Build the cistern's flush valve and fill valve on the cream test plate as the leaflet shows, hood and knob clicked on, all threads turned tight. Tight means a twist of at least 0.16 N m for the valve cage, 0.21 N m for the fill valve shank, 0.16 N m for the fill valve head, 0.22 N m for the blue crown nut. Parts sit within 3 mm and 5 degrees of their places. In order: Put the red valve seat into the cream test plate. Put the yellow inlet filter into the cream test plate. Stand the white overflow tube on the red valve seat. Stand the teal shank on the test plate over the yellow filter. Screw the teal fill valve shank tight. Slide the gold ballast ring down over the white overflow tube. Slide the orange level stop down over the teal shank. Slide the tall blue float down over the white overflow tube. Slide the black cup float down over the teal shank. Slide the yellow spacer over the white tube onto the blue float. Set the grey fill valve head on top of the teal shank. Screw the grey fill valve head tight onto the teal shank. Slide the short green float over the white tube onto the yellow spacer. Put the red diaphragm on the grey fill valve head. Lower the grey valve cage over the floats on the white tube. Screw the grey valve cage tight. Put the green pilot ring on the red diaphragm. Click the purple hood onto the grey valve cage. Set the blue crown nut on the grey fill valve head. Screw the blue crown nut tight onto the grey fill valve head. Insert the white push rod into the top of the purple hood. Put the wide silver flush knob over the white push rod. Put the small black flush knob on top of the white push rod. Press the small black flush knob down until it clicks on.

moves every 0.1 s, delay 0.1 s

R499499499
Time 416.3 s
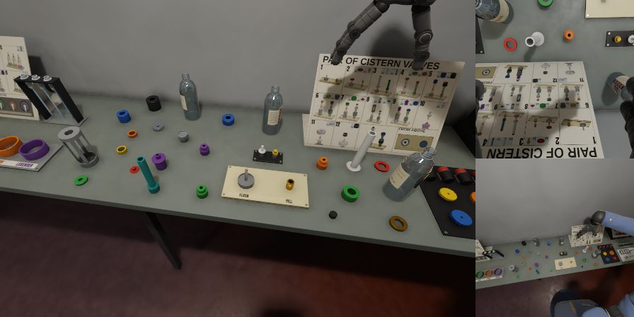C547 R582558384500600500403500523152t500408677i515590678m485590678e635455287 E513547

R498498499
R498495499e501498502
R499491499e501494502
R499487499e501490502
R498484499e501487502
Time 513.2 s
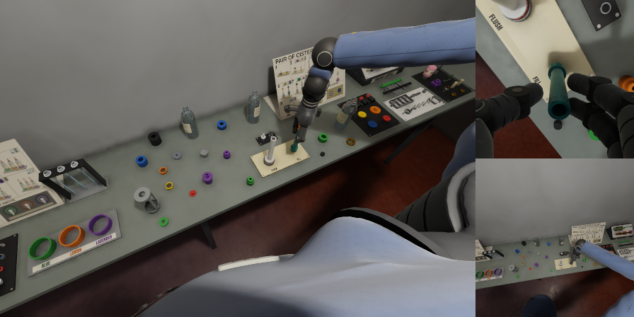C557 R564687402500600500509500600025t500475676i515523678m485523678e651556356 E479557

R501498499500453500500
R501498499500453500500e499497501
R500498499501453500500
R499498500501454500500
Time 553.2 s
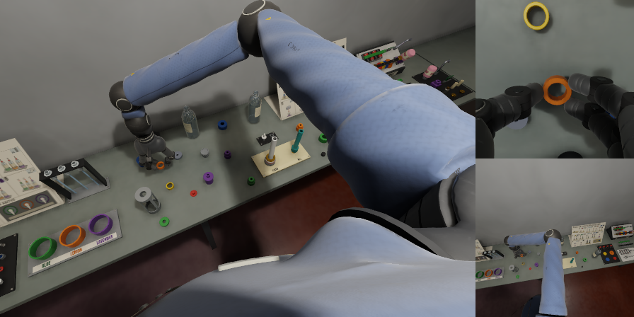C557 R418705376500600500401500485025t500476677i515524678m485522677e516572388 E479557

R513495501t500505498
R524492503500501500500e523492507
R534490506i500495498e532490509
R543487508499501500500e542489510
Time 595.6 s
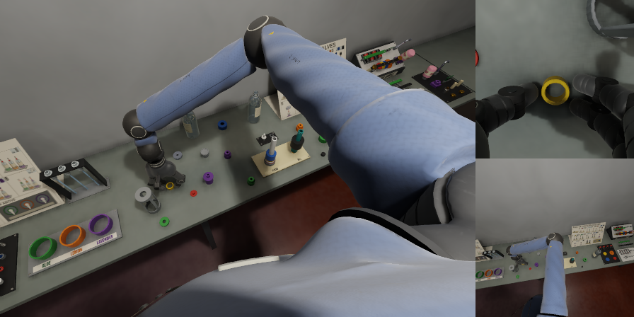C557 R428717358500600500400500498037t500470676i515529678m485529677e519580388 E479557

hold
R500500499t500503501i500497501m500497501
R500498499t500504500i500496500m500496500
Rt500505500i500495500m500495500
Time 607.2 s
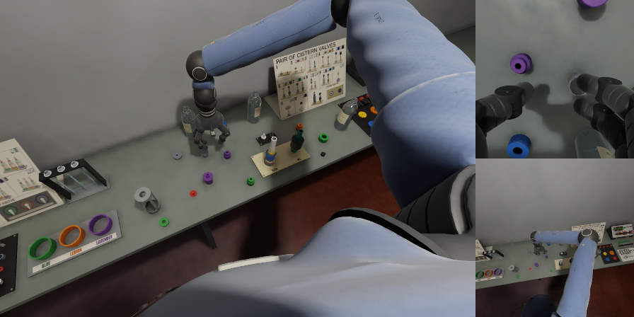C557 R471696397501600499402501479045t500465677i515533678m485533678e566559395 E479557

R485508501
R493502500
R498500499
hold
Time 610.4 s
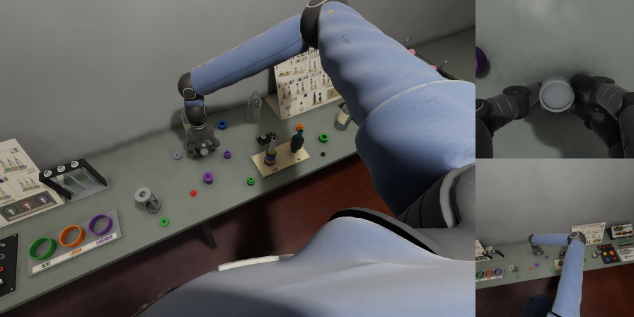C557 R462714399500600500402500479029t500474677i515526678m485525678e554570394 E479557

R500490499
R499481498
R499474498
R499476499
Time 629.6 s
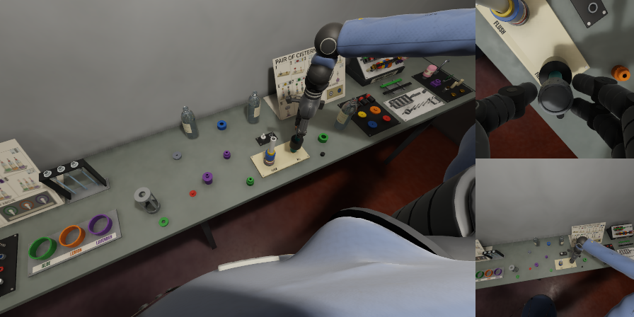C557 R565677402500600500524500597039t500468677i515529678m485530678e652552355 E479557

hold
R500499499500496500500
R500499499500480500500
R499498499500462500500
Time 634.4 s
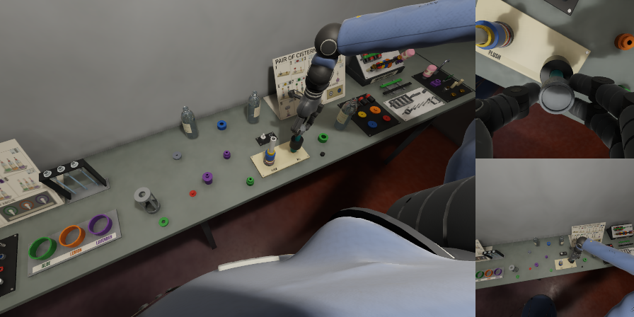C557 R565677402500600500564500577029t500474677i515525678m485525678e649541357 E479557

R500498499500541500500i500494498
R499498499500547500500i500493498m500492498
R500498499500548500500t500511496i500492498m500491497
R500498499500548500500t500512496i500491498m500490497e502504498
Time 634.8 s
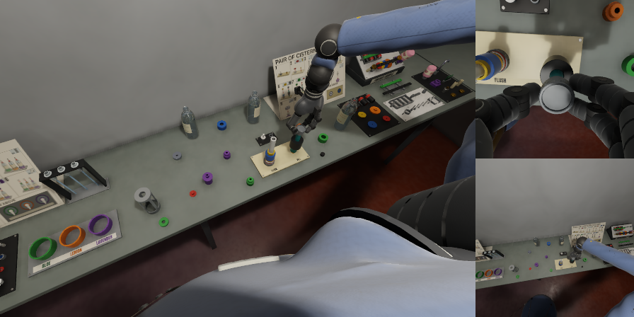C557 R565678402500600500594500534028t500474677i515525678m485525678e650543357 E479557

R500498498500548500500t500513496
R499498498500547500500
R499498498500547500500e501503499
R499498498500548500500
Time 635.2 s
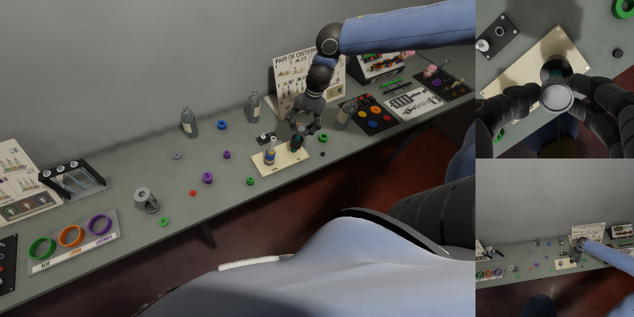C557 R565677403499600500593501463028t500474677i515524678m485524678e651544356 E479557

R499498498500547500500
R499498498500548500500e501505499
R499498497500548500500
R499498497499547500500e500502500
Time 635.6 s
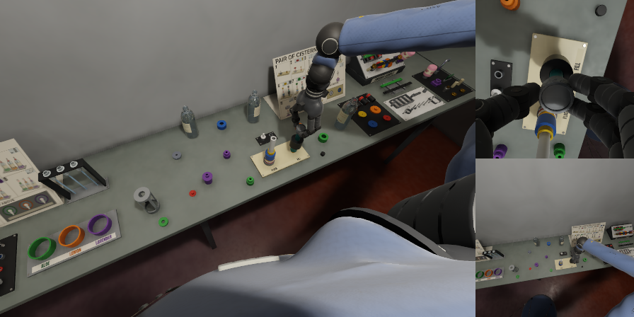C557 R565677403499600501545501411028t500474677i515524678m485524678e651545356 E479557

R499498497499547500500
R498498497500548500500
R498498497500547500500
R498498497500547500500
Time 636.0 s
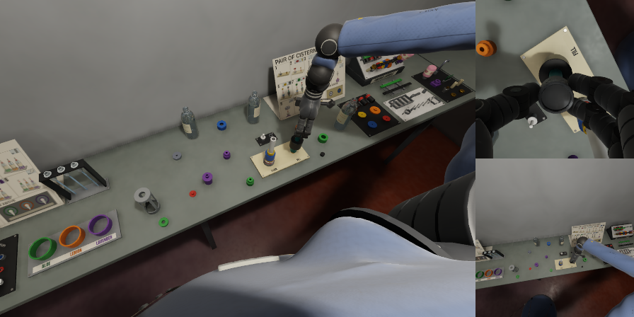C557 R565678403500600501474501403028t500473677i515524678m485524678e651547355 E479557

R498498497500547500500
R498498497500547500500
R498498498500548501500e500499501
R498498498500547501500
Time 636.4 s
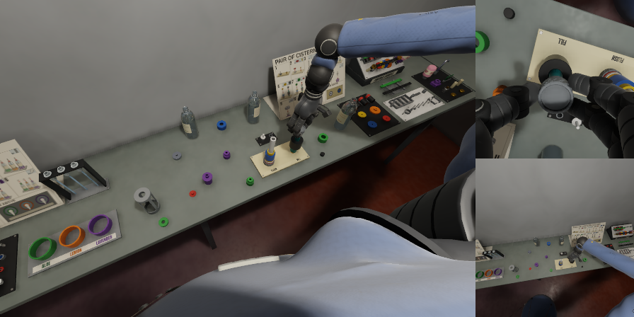C557 R565678403501600501416501445028t500473677i515524678m485524678e652550355 E479557

R497498498500547500500
R498498498500547500500e501502500
R497498498500547501500
R497498498500547501500
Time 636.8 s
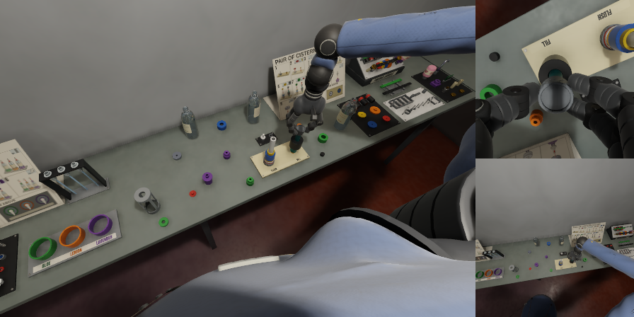C557 R565678403501600501401501514028t500473677i515524678m485524678e652550355 E479557

R497498498500548500500
R497498498500548500500
R497498499500547501500e500501500
R498498499500547501500
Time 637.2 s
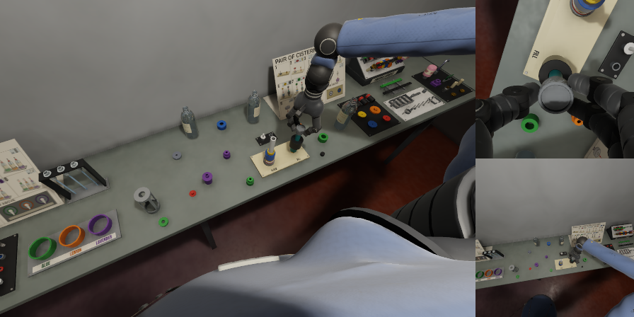C557 R565677402501600500435501576028t500473677i515524678m485524678e652552355 E479557

R498498499500547500500
R498498499500547500500e500502500
R498498499501543500500
R498498499501526500500
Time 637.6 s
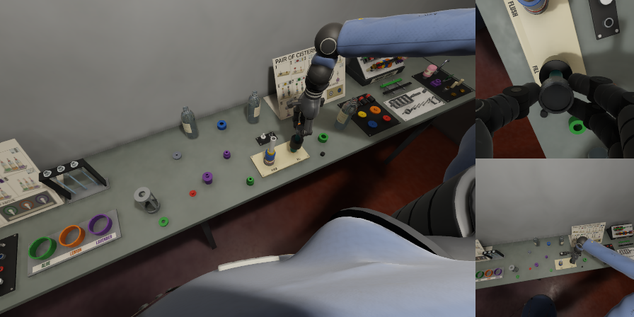C557 R565677402500600499501501600028t500474677i515524678m485524678e652552355 E479557

hold
hold
Rm500493498
Rt500506498i500496499m500497499
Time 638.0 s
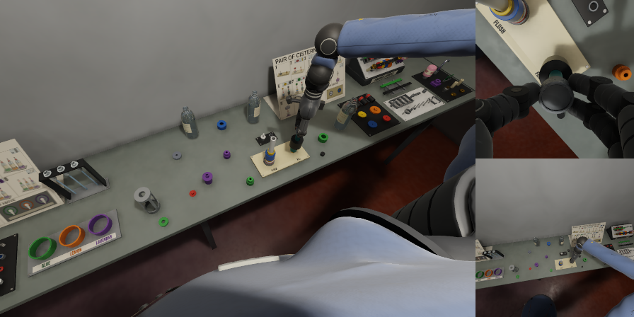C557 R565677402500600500525500597028t500474677i515524678m485524678e652552355 E479557

Rt500499500i500501500m500501500
Rt500498500i500502500m500501500
Rt500497500i500503500m500503500
Rt500497500i500504500m500504500
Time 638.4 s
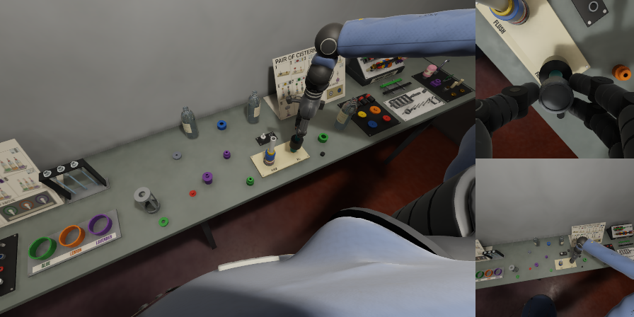C557 R565677402500600500524500597031t500472677i515525678m485525678e652552355 E479557

Rt500495500i500506500m500506500
hold
Rt500498500
hold
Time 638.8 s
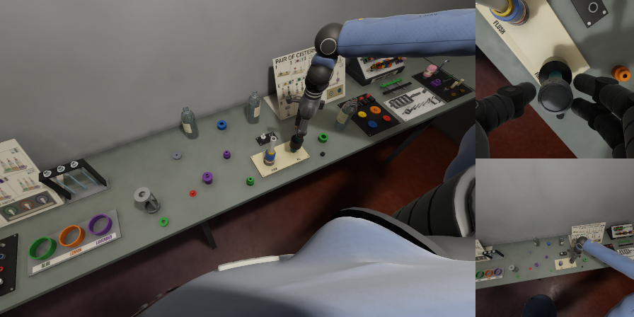C557 R565677403500600500524500597042t500467677i515531678m485531678e652552355 E479557

hold
R499498499500488500500
R499498499500468500500
R499498498500456500500e499497501
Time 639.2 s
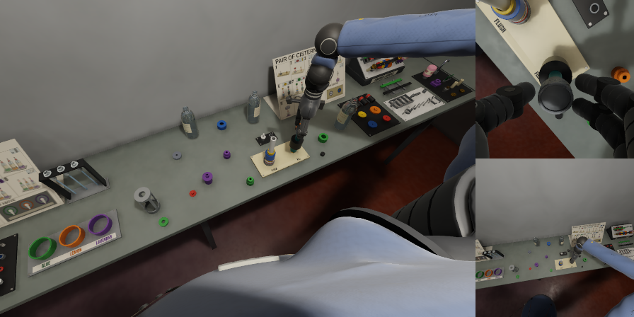C557 R565677403500600500517500599043t500466677i515532678m485532678e652552355 E479557

R500498498500454500500
R500498499500453500500
R500499499500453500500
R499498499501453500500e499497501
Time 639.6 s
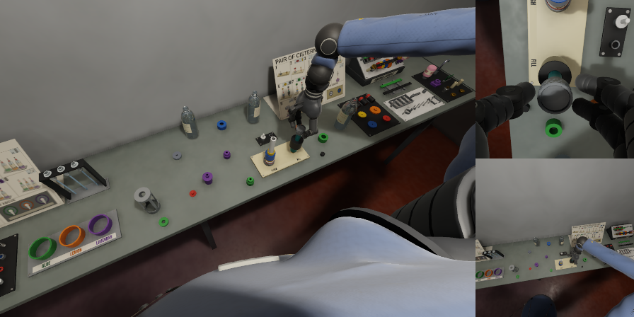C557 R565677402500600500450500587043t500466677i515532678m485532678e652551355 E479557

R499498499501452500500
R499498499500453500500
R500499498500454499500e499496502
R499498499500453500500
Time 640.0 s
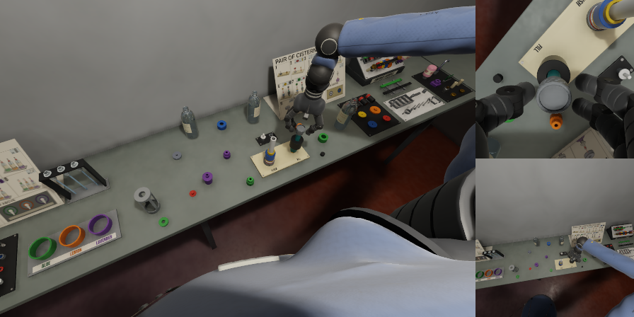C557 R565677403500600500405500533043t500466677i515532678m485532678e652550355 E479557

R499498499500452500500
R500499498500453500500
R500498498501454500500e499497499
R499498499501453500500
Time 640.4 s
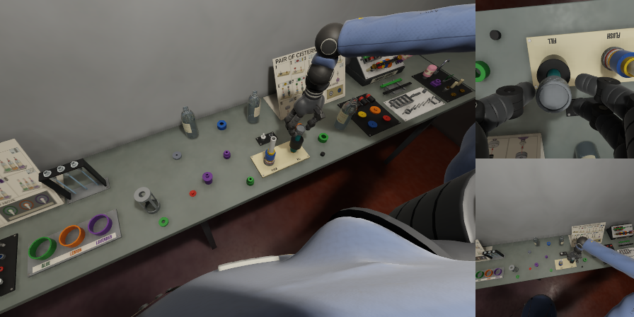C557 R565677403500600500407500462043t500466677i515532678m485532678e652549355 E479557

R498498499500452500500
R499499499500453500500e498499501
R499498499501454500500
R499498498501453500500
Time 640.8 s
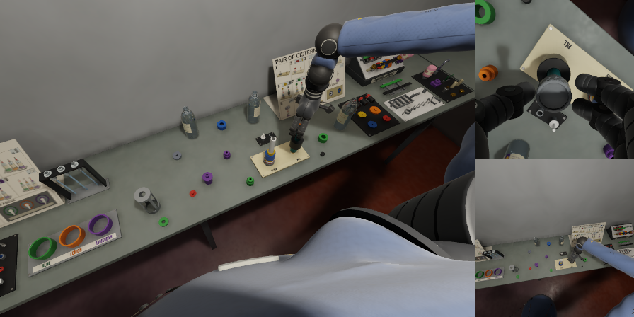C557 R565677403500600500456500410043t500466677i515532678m485532678e651547356 E479557

R500498498500452500500e500496500
R500498499500453500500
R499498499500454499500
R499499498500453499500e499496502
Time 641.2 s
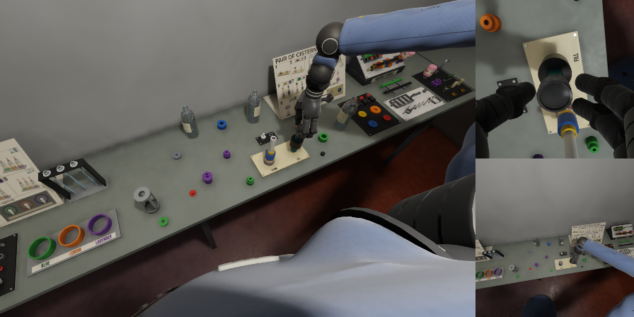C557 R565676403499600500526500403043t500466677i515532678m485532678e651545356 E479557

R499499498501452500500
R499498499501466500500
R499498498500486500500
R499498499
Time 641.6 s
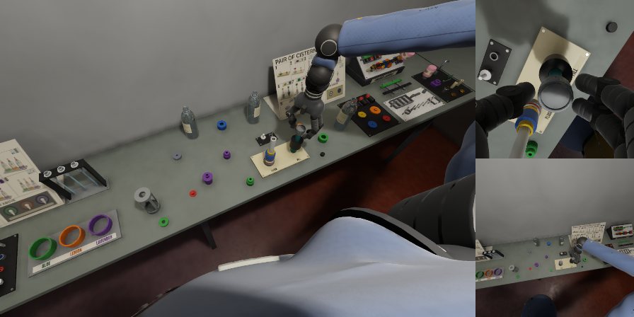C557 R565678403500600500578500438043t500466677i515532678m485532678e651545356 E479557

R499499499500500500500
Rt500503500i500498500m500499500
Rt500507500i500494500m500494500
hold
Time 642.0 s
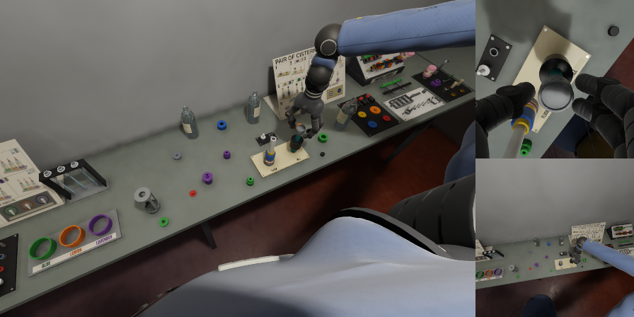C557 R565678403500600500580500440042t500467677i515532678m485532678e650545356 E479557

Rt500507500i500494500m500494500
Rt500502500i500494500m500494500
Rt500501499i500499500m500494500
Rt500503499i500498499m500499500
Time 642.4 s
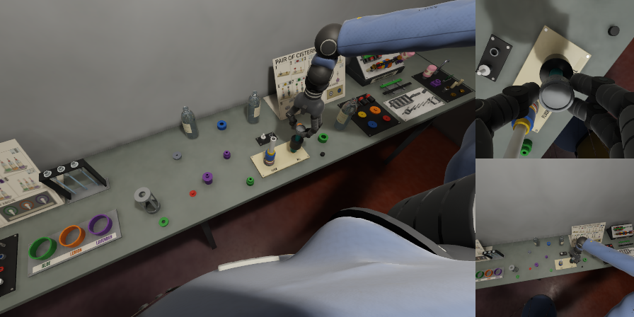C557 R565678403500600500580500440030t500473678i515526679m485525678e650545356 E479557

Rt500514495i500491497m500493497
Rt500523492i500484495m500487495
Rt500521492m500487495
hold
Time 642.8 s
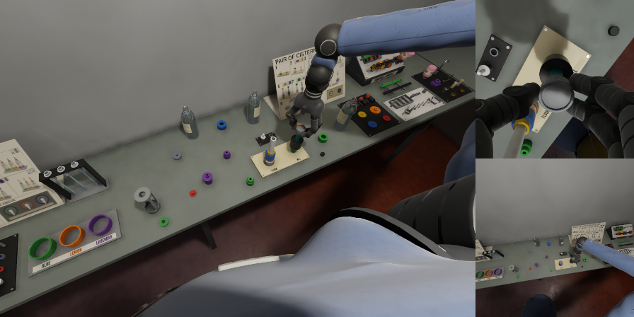C557 R564678403500600500580500440027t500474677i515525678m485523678e650545357 E479557

R500497498500512500500i500485495
R500497498500532500500e502502498
R500498498500545500500t500522491i500483494m500485495
R500497498500549500500t500525490i500481493m500484494e502503498
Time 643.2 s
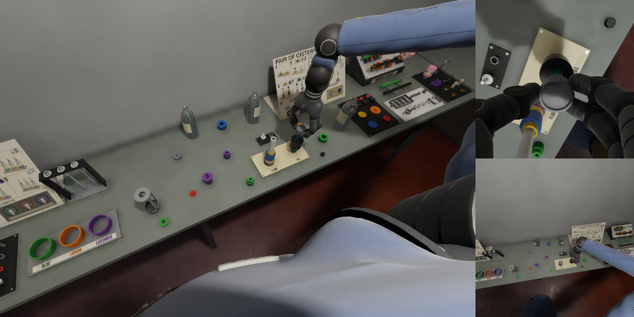C557 R565677403500600500565500424027t500474677i515525678m485523678e651545356 E479557

R500497498500549500500t500527489i500479493m500482493
R500498497500549500500
R500497497500549500500e501503498
R500497497500548500500i500480493
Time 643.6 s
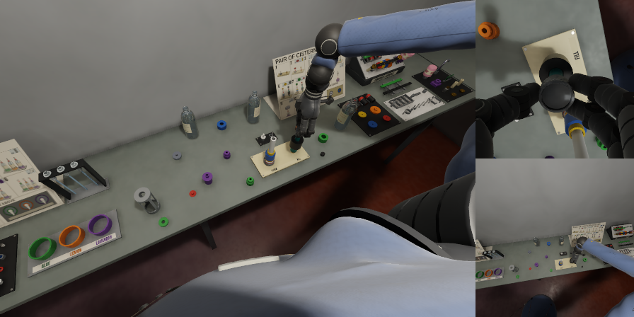C557 R565678403500600501497501400026t500474677i515524678m485522678e651547355 E479557

R499497497500549500500
R499497496500549500500
R499497496500549500500e501503500
R499497496499548500500e501501500
